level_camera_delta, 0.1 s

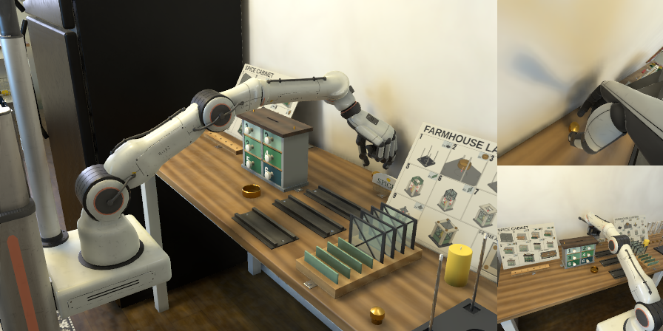R 401 629 1489, 7 98 16, 89 1 -45, 23, tips 21 35 177, 22 98 178, 9 62 105, -14 57 94, -31 55 85. Base. Camera 694, -1 39 92, 100 2 0

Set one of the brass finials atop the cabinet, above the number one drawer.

R503502500500502499499t500500500i500500500m500500500r500499499l500500500 B500500500
